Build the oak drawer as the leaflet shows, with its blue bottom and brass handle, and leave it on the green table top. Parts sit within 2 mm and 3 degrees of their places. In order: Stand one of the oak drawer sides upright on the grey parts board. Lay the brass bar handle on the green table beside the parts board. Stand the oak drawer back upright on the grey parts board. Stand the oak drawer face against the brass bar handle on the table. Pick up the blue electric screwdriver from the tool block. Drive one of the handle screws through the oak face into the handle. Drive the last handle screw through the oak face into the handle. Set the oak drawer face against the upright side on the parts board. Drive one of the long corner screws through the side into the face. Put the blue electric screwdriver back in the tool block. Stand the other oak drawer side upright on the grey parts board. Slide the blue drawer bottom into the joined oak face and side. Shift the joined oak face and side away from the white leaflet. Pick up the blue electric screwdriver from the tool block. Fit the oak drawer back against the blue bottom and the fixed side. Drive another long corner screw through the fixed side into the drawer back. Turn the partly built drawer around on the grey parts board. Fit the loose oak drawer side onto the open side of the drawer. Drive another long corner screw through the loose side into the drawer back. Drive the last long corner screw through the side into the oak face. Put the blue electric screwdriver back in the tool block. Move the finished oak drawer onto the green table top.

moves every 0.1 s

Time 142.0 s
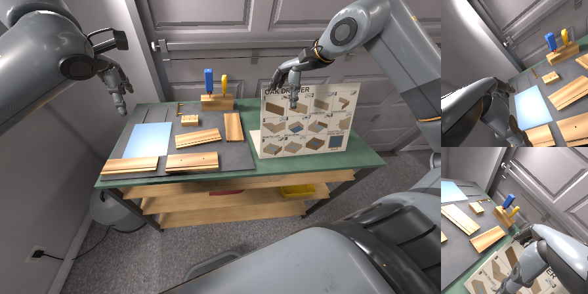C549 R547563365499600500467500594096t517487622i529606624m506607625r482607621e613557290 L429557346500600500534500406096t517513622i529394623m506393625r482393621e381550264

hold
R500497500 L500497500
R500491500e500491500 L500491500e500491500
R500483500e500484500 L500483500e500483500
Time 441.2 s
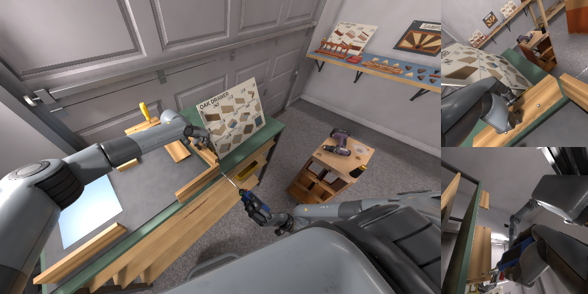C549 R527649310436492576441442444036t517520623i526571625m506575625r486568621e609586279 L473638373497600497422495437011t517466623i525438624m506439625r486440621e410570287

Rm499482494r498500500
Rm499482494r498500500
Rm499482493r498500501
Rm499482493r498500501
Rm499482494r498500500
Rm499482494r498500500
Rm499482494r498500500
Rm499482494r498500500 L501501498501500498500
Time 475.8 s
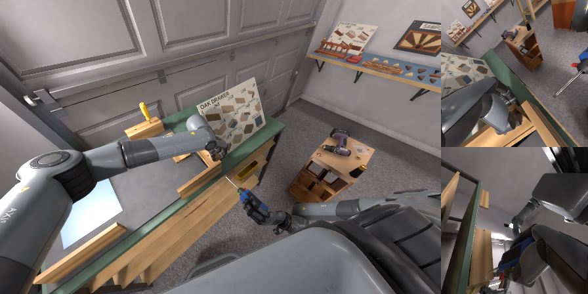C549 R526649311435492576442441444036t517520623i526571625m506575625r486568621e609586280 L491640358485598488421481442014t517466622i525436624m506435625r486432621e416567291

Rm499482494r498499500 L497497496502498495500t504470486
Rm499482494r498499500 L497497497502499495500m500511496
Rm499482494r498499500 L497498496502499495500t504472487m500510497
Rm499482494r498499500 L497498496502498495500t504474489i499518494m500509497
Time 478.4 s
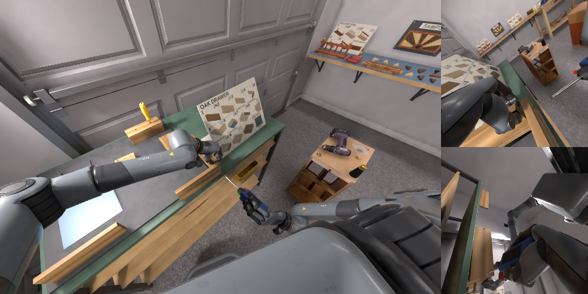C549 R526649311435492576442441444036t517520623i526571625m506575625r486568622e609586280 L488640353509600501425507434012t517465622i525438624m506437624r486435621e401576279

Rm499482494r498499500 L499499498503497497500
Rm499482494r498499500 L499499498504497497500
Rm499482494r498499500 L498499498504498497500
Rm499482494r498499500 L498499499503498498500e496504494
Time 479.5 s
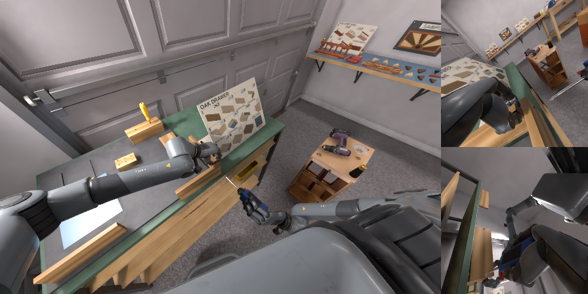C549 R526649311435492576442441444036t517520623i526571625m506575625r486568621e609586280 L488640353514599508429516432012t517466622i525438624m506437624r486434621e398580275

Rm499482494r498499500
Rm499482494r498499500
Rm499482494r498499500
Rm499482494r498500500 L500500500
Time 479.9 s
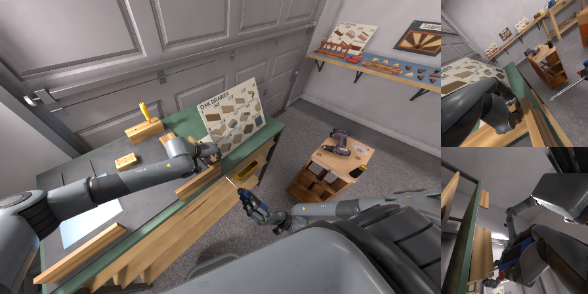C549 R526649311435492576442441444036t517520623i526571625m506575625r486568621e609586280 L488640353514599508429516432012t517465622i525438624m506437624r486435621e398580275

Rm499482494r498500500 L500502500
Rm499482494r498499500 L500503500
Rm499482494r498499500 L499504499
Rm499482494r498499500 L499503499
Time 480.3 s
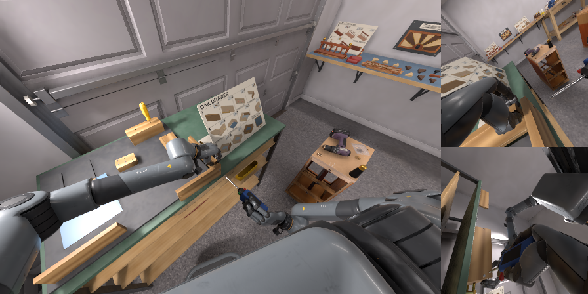C549 R526649311435492576442441444036t517520623i526571625m506575625r486568622e608586280 L488642353514599509429516432011t518465622i525438625m506437624r486435621e399581275

Rm499482494r498499500 L500499499
Rm499482494r498499500
Rm499482494r498499500 L500499500
Rm499482494r498499500
Rm499482494r498500500
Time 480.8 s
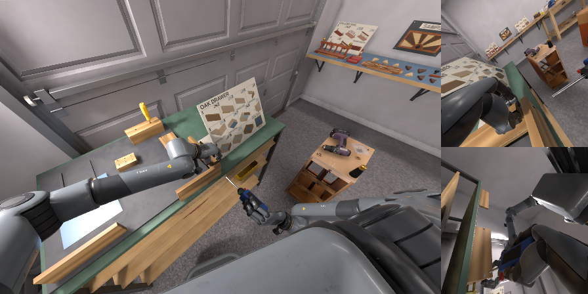C549 R526649311435492576442441444036t517520623i526571625m506575625r486568622e608586280 L488641353513599509429516432011t518465622i525438625m506437624r486435621e399581275

Rm499482494r498500500
Rm499482494r498499500
Rm499482494r498499500
Rm499482494r498499500
Rm499482494r498499500
Rm499482494r498499500
Rm499482494r498499500
Rm499482494r498499499 L500499499500500500500
Rm499482494r498499499 L501499498
Rm499482494r498500500 L502499497
Rm499482494r498500500 L503499496500501500500
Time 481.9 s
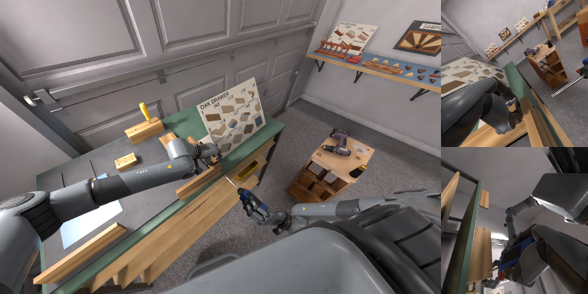C549 R526649311435492576442441444036t517520623i526571625m506575625r486568621e609586280 L489641353513599509428516432011t518465622i525438625m506437624r486435621e399581275

Rm499482494r498499500 L503499496
Rm499482494r498499500 L503499497t509457473m500513495r500504499
Rm499482494r498499500 L502500498
Rm499482494r498499500 L500500499500501499500
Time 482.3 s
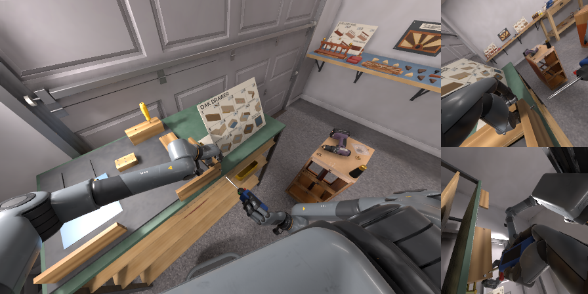C549 R526649311435492576442441444036t517520623i526571625m506575625r486568621e609586280 L490641352513599509428516433011t518465622i525438625m506437624r486436621e399582275

Rm499482494r498499500
Rm499482494r498499500
Rm499482494r498499500 L500499499
Rm499482494r498499500
Rm499482494r498500500
Rm499482494r498500500
Rm499482494r498499500
Rm499482494r498499500
R499499501m499482494r498499500
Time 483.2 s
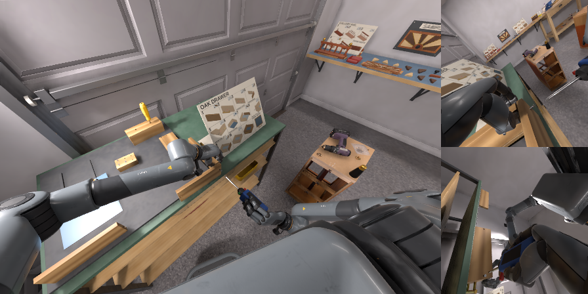C549 R526649311435492576442441444036t517520623i526571625m506575625r486568622e609586280 L490641351514599509427516433011t519465622i525437625m506437624r486436621e399581275

R498499503m499482494r498499500
R497498505m499482494r498499500
R496498508m499482494r498499500 L500500500499501500500
R495498508m499482494r498499500
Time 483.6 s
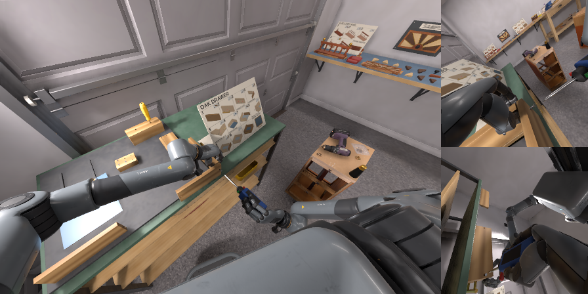C549 R525649313435492576442441444036t517520623i526571625m506575625r486568622e608587281 L490641351514599509427516434011t519465622i525437625m506437624r486436621e399581275

R495498506m499482494r498500500 L500500500500501500500
R497499504m499482494r498500500 L500499499500502500500
Rm499482494r498499500
Rm499482494r498499499 L500500500500501500500
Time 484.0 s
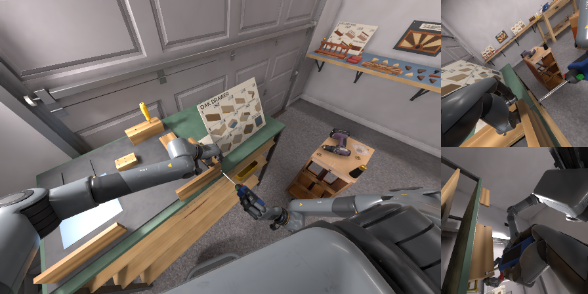C549 R524648315435492576442441444036t517520623i526571625m506575625r486568622e608587282 L490641351514599508425515435011t519465622i525437625m506437624r486437621e399580276

R500499499m499482494r498499499
Rm499482494r498500500 L500500500500501500500
Rm499482494r498499500
Rm499482494r498499500
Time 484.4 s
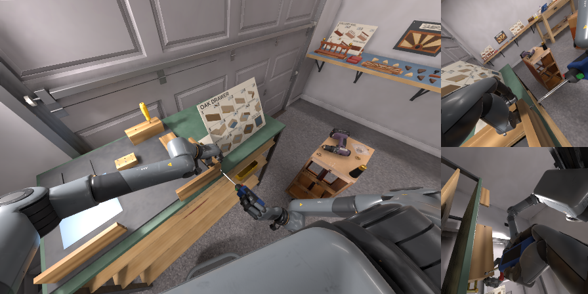C549 R524648315435492576442441444036t517520623i526571625m506575625r486568621e608587282 L490641352514599508424515436011t519465622i525437625m506437624r486437621e399579276

Rm499482494r498499500
Rm499482494r498499500
Rm499482494r498499500 Lt506457473i498528487r500502500
Rm499482494r498499500
Rm499482494r498499500
Rm499482494r498499500 Lr500503499
Rm499482494r498499500
Rm499482494r498500500
Rm499482494r498500500
Rm499482494r498499500
Rm499482494r498499500
Rm499482494r498499500
Rm499482494r498499500
Rm499482494r498499500
Rm499482494r498499500
Rm499482494r498500500 L499499499
Rm499482494r498500500 L499499499500501500500
Rm499482494r498499500 L500499500500502499500
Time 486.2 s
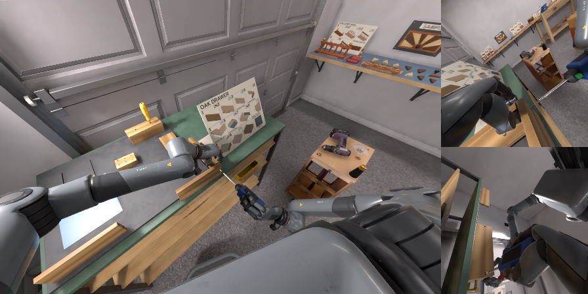C549 R524648315435492576442441444036t517520623i526571625m506575625r486568622e608587282 L490641351514599508424515437011t519465622i525437625m506437624r486437621e399579276

Rm499482494r498499500 L500499500500502499500
R500499499m499482494r498499500 L500499500500502500500
Rm499482494r498499500 L500499499500502500500
Rm499482494r498499500 L500499499500502500500
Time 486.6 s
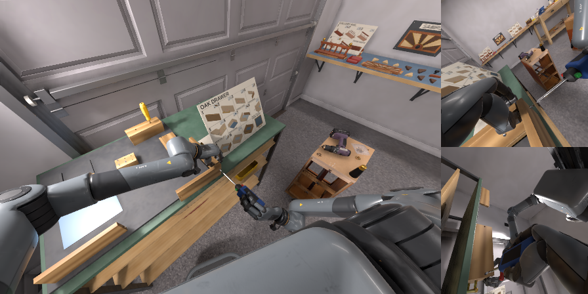C549 R524648315435492576442441444036t517520623i526571625m506575625r486568622e608587282 L490641351514599507422516439011t519465622i525437625m506437624r486437621e399577277

R500499500m499482494r498499499 L500499499500502500500
Rm499482494r498499499
Rm499482494r498500500
Rm499482494r498500500
Rm499482494r498499500
Rm499482494r498499500
Rm499482494r498499500
Rm499482494r498499500
Rm499482494r498499500
Rm499482494r498499500 Lt505457473r499502500
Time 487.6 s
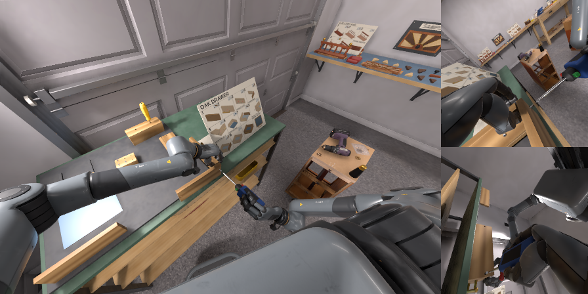C549 R524648315435492576442441444036t517520623i526571625m506575625r486568621e608587282 L490641351514599507422515440011t519465622i525437625m506437624r486437621e399577277

Rm499482494r498499500
Rm499482494r498499500 L499499499501501499500
R499499499m499482494r498500500 Lr500503499
Rm499482494r498500500 L499499499501501498500
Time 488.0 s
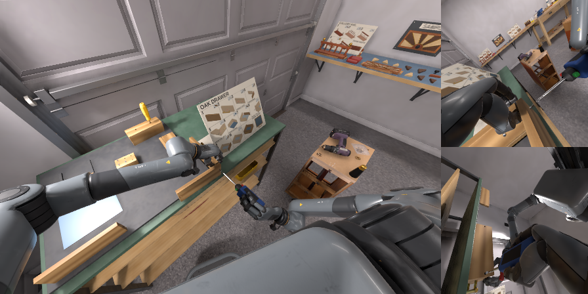C549 R523648315435492576442441444036t517520623i526571625m506575625r486568622e608587282 L489641351515599508422516440011t518465622i525437625m506437624r486437621e398577277

Rm499482494r498499500 L499500499502501498500
Rm499482494r498499500 L498500498502500498500
Rm499482494r498499500
R499499499m499482494r498499500 L499499499501500498500
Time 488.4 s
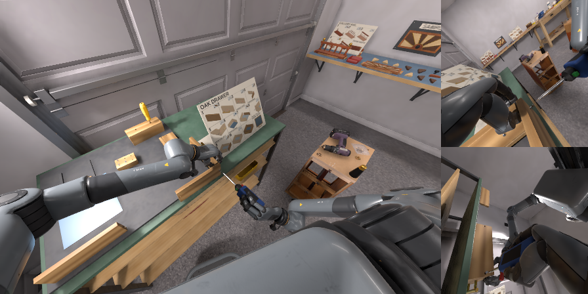C549 R523648315435492576442441444036t517520623i526571625m506575625r486568622e608587282 L489641351517598509422519440011t518465622i525437625m506437624r486437621e397578275

Rm499482494r498499500 L499499499502501498500
Rm499482494r498499500
Rm499482494r498500500
Rm499482494r498500500
Rm499482494r498499500 Lm500512495r499503500
Rm499482494r498499500
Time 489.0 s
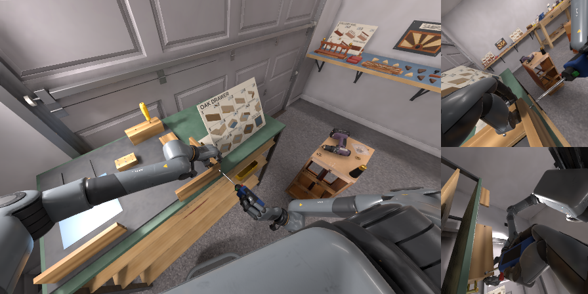C549 R523648315435492576442441444036t517520623i526571625m506575625r486568622e608587282 L489641351519598511422521441011t518465622i525437625m506437624r486437622e397579274

Rm499482494r498499500
Rm499482494r498499499 Li497529486r500505499
Rm499482494r498499499
Rm499482494r498500500
Rm499482494r498500500
R498500500m499482494r498499500
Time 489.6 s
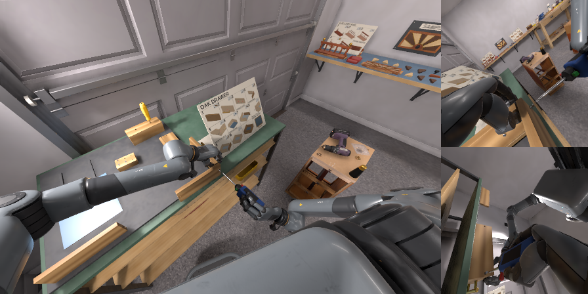C549 R523648315435492576442441444036t517520623i526571625m506575625r486568621e608587282 L489641351519598511422521441011t518465622i525437625m506437624r486437622e397579274

R496500501m499482494r498499500
R496500502m499482494r498499500
R497500502m499482494r498499500
R497499502m499482494r498499500
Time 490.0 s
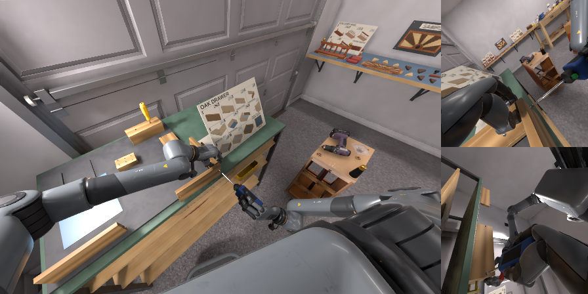C549 R522649316435492576442441444036t517520623i526571625m506575625r486568621e607588282 L489641351519598511422521441011t518465622i525437625m506437624r486437622e397579274

R497499502m499482494r498499500
R498499502m499482494r498499500
R498500502m499482494r498499500
R497499503m499482494r498500500 L500500499
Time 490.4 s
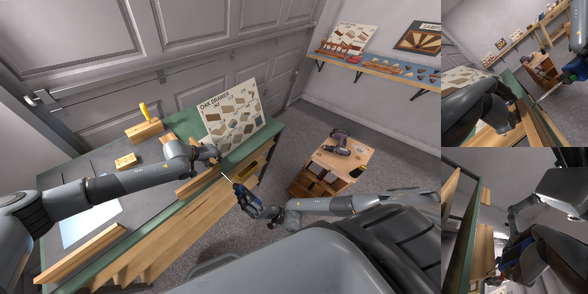C549 R521649317436492576442441444036t517520623i526571625m506575625r486568621e607588283 L489641351518598511422521441011t518465622i525437625m506437624r486437622e397579274

R497499503m499482494r498500500
R501499499m499482494r498499500 L500499499500500500500
R501499498m499482494r498499500 Lm500512496r500506498
Rm499482494r498499500
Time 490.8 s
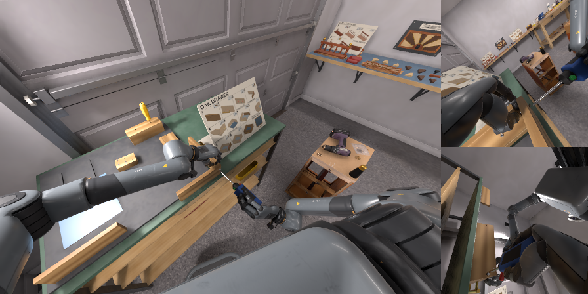C549 R521649316436492576441441444036t517520623i526571625m506575625r486568622e607588283 L489642351518598511422521441002t512460620i524450620m506433626r486435623e397579274

Rm499482494r498499500 Lt512462476i499512494m500522491r500511496
Rm499482494r498499500
Rm499482494r498499500 Lt513463477i499510496m500524490r500512496
Rm499482494r498499500
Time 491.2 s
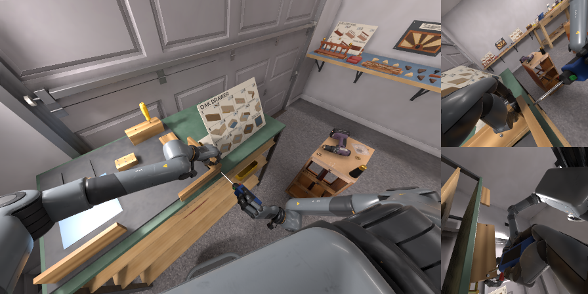C549 R521649316435492576442441444036t517520623i526571625m506575625r486568622e607588283 L489642351518598511422521441001t512459620i524451620m506433627r486434623e397579274

Rm499482494r498499500 Lt514462476r500512496
Rm499482494r498499500
Rm499482494r498499500
Rm499482494r498499500
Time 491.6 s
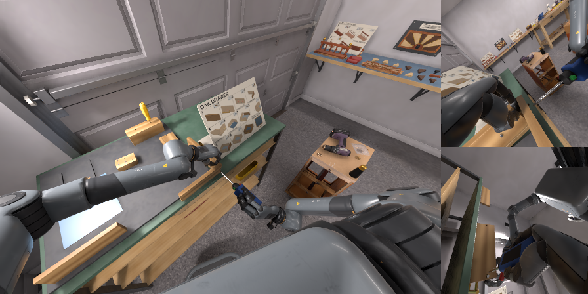C549 R521649316435492576442441444036t517520623i526571625m506575625r486568622e607588283 L489642351518598511422521441000t515458620i524450621m506432627r486434623e397579274

Rm499482494r498499499 Lt511464476i499510495m500525488r500513495
R501499499m499482494r498499499 L500499500t506478489i500505497m500514494r500507498
R502499497m499482494r498500500 Lt500498500i500501500m500502500r500501500
R504499495m499482494r498500500 Lt500501500i500499500m500499500r500499500
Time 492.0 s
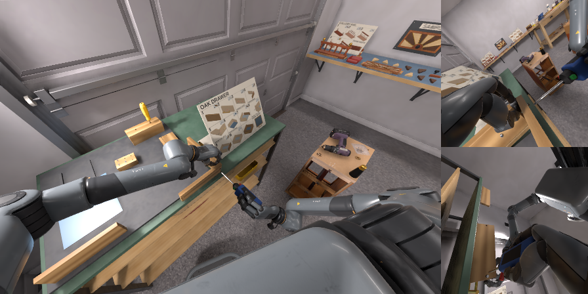C549 R521649316435492576442441444036t517520623i526571625m506575625r486568621e607588282 L489642351518598511422521441002t515459621i524450621m506432627r486434623e397579274

R505499493t506544483m499482494r498499500 Lt500501500i500498500m500499500r500498500
R505499493m499482494r498499500 L500499500t500501499i500498500m500499499r500498499
R504499495m499482494r498499500 Lt500502499i500497500m500498499r500498499
Rm499482494r498499500 L500499500t501511501i501488502m500495498r500495499
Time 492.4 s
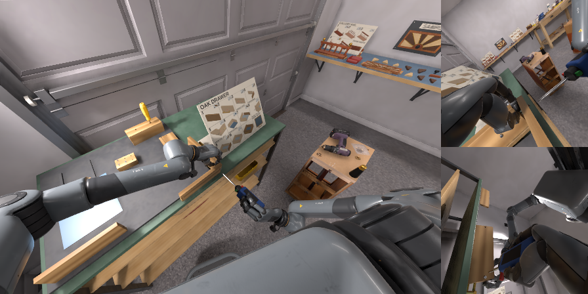C549 R523648314435492576442441444036t517520623i526571625m506575625r486568621e608587282 L489641351518598511422521441006t515461620i524448621m506429627r485430623e397579274

Rm499482494r498499500 L500499500t501517503i502478503m500492498r499492498
Rm499482494r498499500 L501499500t501515503i502475503m500494497r499493498
Rm499482494r498499500 Lt501509502i502479501m500498498r500497499
R500499499m499482494r498500500 L502499500i501486500m500502499r500501500
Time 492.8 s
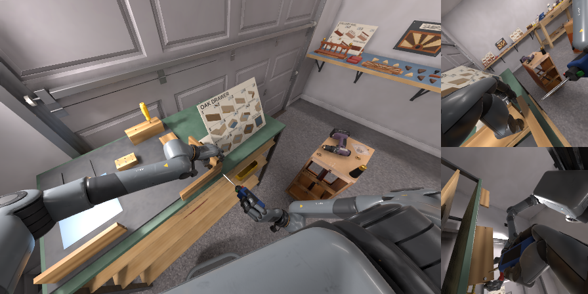C549 R524648314435492576442441444036t517520623i526571625m506575625r486568621e608587282 L489641351518598511422521441039t516477623i526423624m506421624r485423621e397579275

Rm499482494r498500500 Lt501502500i500501500r500503500
Rm499482494r498500500 L500498500i499508501m500503501r500504500
Rm499482494r498499500 L500498501m500503501
Rm499482494r498499500 L500498502
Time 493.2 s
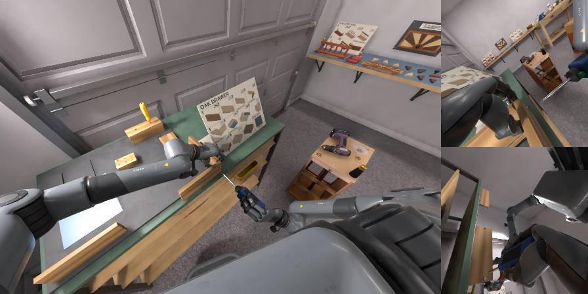C549 R524648314435492576442441444036t517520623i526571625m506575625r486568621e608587282 L490641352518598511422521441038t517479623i526425625m506424625r485426621e397579275

Rm499482494r498499500 L499498503498499501500i500502500m500501500
Rm499482494r498499500 L497498504497498502500
Rm499482494r498499500 L495499505496497503500m500499499
Rm499482494r498499500 L493499507495496504500
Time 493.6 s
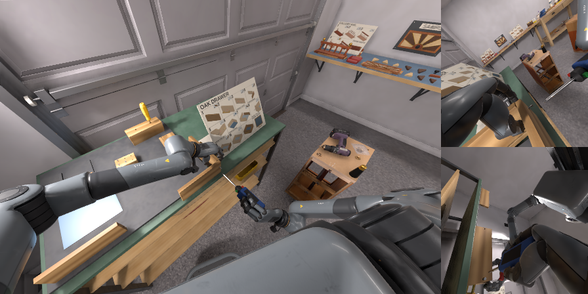C549 R524648314435492576442441444036t517520623i526571625m506575625r486568622e608587282 L488640353516598508423517438037t517479623i526426625m506425625r485427621e398577277

Rm499482494r498500500 L493499508495496505500m500501500
Rm499482494r498500500 L494499507495496504500m500502500
Rm499482494r498500500 L494499507495496504500i500501499
Rm499482494r498499500 L494499507496496504500
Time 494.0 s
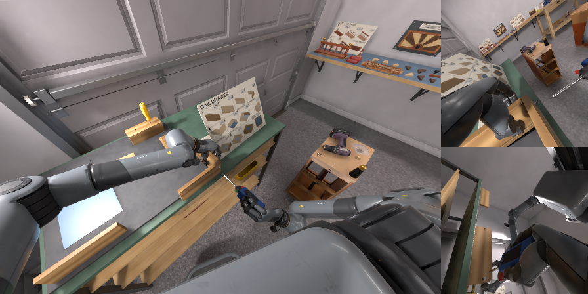C549 R524648314435492576442441444036t517520623i526571625m506575625r486568622e608587282 L485640356509600500426507433037t517479623i526426625m506426624r485427621e401574280

Rm499482494r498499500 L495499505497497503500i500502499m500501500
Rm499482494r498499500 L497499502
Rm499482494r498499500 L499499501499499501500
Rm499482494r498499500 Li500501500
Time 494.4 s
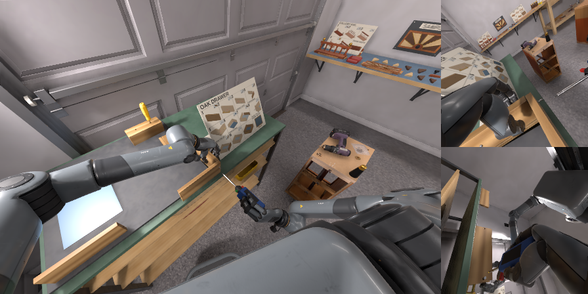C549 R524648314435492576442441444036t517520623i526571625m506575625r486568622e608587282 L484640358506600497428503430036t517479623i526427624m506427624r485427621e402572282

Rm499482494r498499500 L499500500500500500500
Rm499482494r498500499
Rm499482494r498500499
Rm499482494r498500500 L500499499i500501501
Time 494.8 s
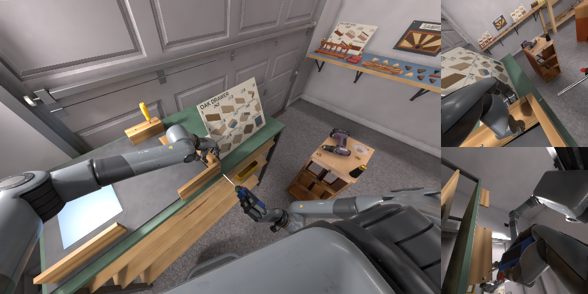C549 R524648314435492576442441444036t517520623i526571625m506575625r486568621e608587282 L484640358506600497428503430036t517479623i526427624m506427624r485427621e402572282

Rm499482494r498499500
Rm499482494r498499500
Rm499482494r498499500
Rm499482494r498499500
Rm499482494r498499500
Rm499482494r498499500 Li500503499
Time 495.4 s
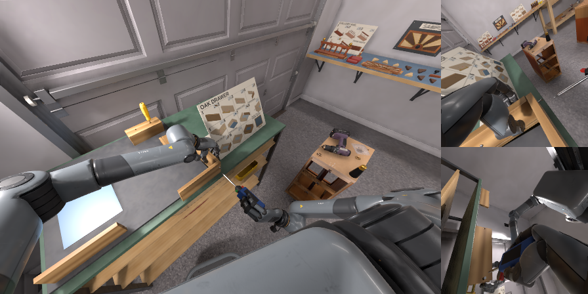C549 R524648314435492576442441444036t517520623i526571625m506575625r486568621e608587282 L484640358506600497428503430036t517479623i526427625m506427624r485427621e402572282

Rm499482494r498500500 L499500500t500496500m500505500r500505500
Rm499482494r498500500 L498500500
Rm499482494r498499500 L498500500t500496500i500501500m500505500r500505500
Rm499482494r498499500 L497500500t500501500m500500499r500501500
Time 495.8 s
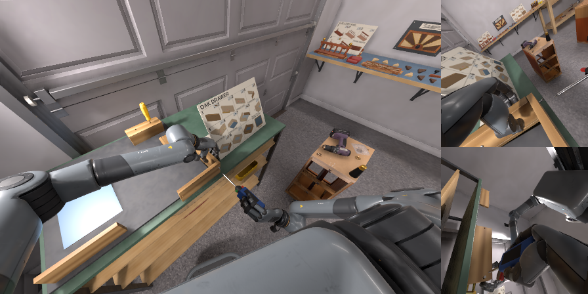C549 R524648314435492576442441444036t517520623i526571625m506575625r486568621e608587282 L484640358506600497428503430029t517476623i526430624m506430625r485430621e402572281

Rm499482494r498499500 Lt501489498i500506499m500503499r500502500
Rm499482494r498499500 L498500500t503472491i499516496m500507498r500504499
Rm499482494r498499500 Lt505459480i498524491m500512495r500507498
Rm499482494r498500500 L499501500t504466481i498521491m500511495r500506498
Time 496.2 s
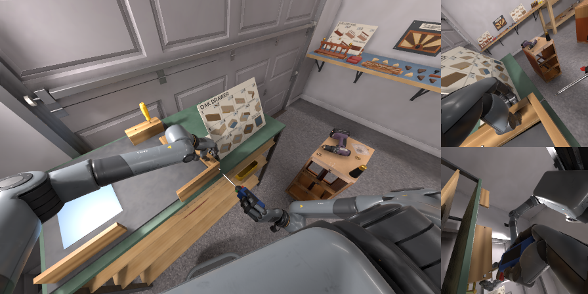C549 R524648314435492576442441444036t517520623i526571625m506575625r486568621e608587282 L483640358506600497428503430012t518463621i525435624m506434623r486433620e401572281

Rm499482494r498500500 Lt505466481i498525490m500514495r500506499
Rm499482494r498500500 L500501500t505467482
Rm499482494r498499500
Rm499482494r498499500 Lr500506498
Rm499482494r498499500 L499502500t506466481r500507498
Rm499482494r498499500
Rm499482494r498499500
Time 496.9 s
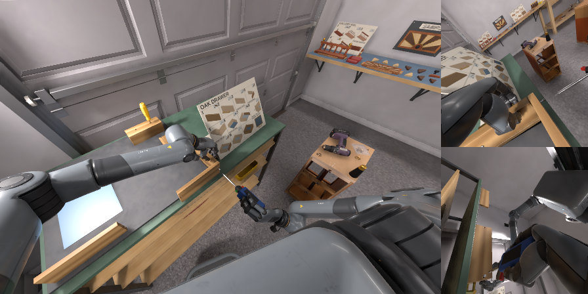C549 R524648314435492576442441444036t517520623i526571625m506575625r486568622e608587282 L483640359506600497428503431011t518463621i525436624m506435624r486435621e402572282

Rm499482494r498500500
Rm499482494r498500500
Rm499482494r498500500
Rm499482494r498499500
Rm499482494r498499500
Rm499482494r498499500
Rm499482494r498499500
Rm499482494r498499500
Rm499482494r498500500
Rm499482494r498500499
Rm499482494r498500499
Rm499482494r498499500
Rm499482494r498499500
R499500501m499482494r498499500
R499500503m499482494r498499500
R497499505m499482494r498500500
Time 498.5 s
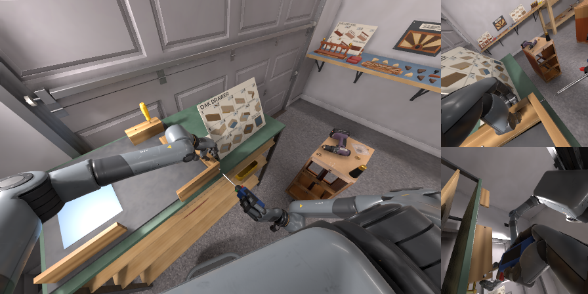C549 R523649314435492576442441444036t517520623i526571625m506575625r486568621e608587282 L483640359506600497428503431011t518463621i525436624m506435624r486435621e402572282

R496499507m499482494r498500500
R495499508m499482494r498499500
R495499508m499482494r498499500
R496499506m499482494r498499500
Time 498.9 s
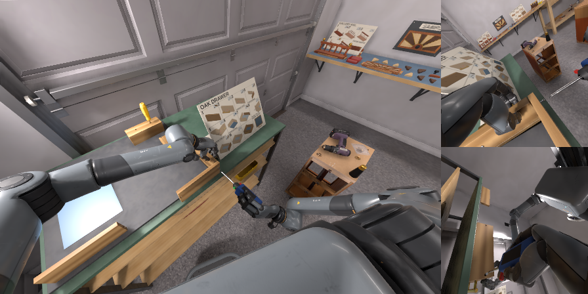C549 R521648317435492576442441444036t517520623i526571625m506575625r486568621e607588283 L483640359506600497428503431011t518463621i525436624m506435624r486435621e402572282

R498500504m499482494r498499500
R499500502m499482494r498499500
Rm499482494r498500500
Rm499482494r498500500
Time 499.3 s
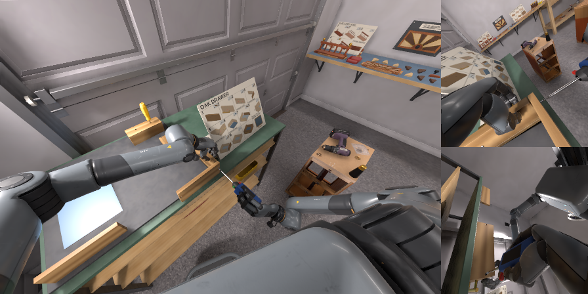C549 R521648318435492576442441444036t517520623i526571625m506575625r486568621e606588284 L483640359506600497428503431011t518463621i525436624m506435624r486435621e402572282

Rm499482494r498500500
Rm499482494r498499500
Rm499482494r498499500
Rm499482494r498499500
